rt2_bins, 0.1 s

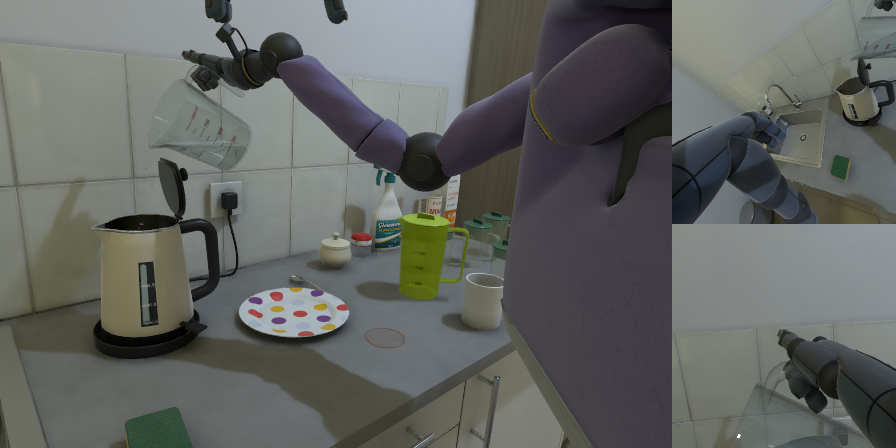R 691 -454 436, 79 8 -60, 34 -88 33, 0, tips 58 82 68, 26 20 53, 7 20 53. L 444 -41 507, 0 0 -100, -100 0 0, 83, tips 17 11 104, 26 -92 107, 7 -92 107. Camera 357 374 429, 6 -96 -26, -100 -8 5

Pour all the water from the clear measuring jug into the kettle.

0 128 128 128 127 129 128 255 128 128 128 128 128 128 128 128 128 128 128 128 128 128 128 0 128 128 128 128 128 128 128 128 128
